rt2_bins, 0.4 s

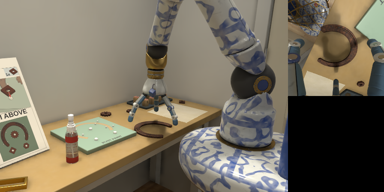R 390 -83 46, 0 0 -100, 99 -17 0, 142, tips 0 -91 141, 78 45 141, -78 45 141. Base. Camera -24 780 383, 45 -85 -26, -88 -48 3

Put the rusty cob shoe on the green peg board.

0 127 129 127 128 128 109 0 128 128 128 128 128 128 128 128 128 128 128 128
